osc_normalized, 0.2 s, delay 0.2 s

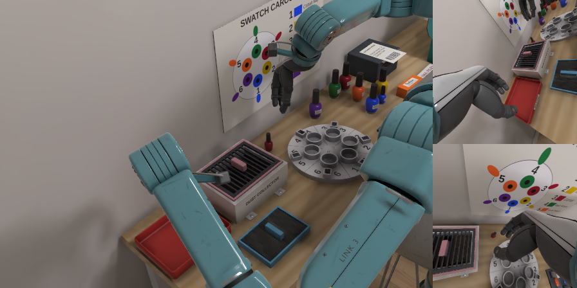R 469 54 176, -8 34 -94, 79 -55 -27, 34, tips 16 25 123, 21 72 125, 4 77 124. L 399 422 187, 0 0 -100, -83 56 0, 41, tips 15 -19 124, 21 -75 126, 4 -75 125. Camera -111 748 808, 59 -50 -63, -70 -71 -9

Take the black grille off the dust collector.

[-0.005, 0.056, 0.006, 0.145, 0.123, -0.374, 0.12, -0.002, 0.002, -0.007, 0.000, 0.000, 0.000, 0.000, 0.000, 0.000, 0.053, -0.027, -0.034, 0.004, 0.003, -0.228, 0.50, 0.000, -0.008, 0.005, 0.000, 0.005, 0.005, 0.000, 0.008, 0.005]
